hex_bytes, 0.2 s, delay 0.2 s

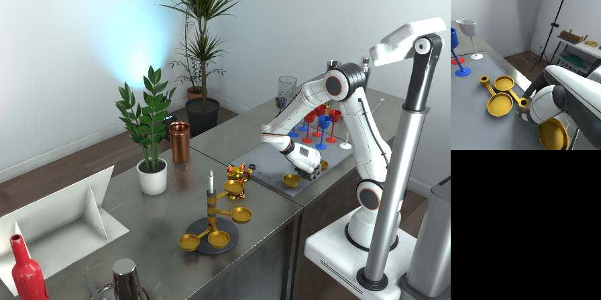R 342 1077 1574, 10 92 38, 97 0 -25, 12, tips 22 42 177, 22 88 178, 9 62 104, -14 57 93, -30 56 84. Base. Camera 1115, 0 53 85, 100 0 0

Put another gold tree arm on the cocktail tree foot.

83580079A800800800FFF80280C7FC8017F17FF8018037DE8028027D08008017E8800800800
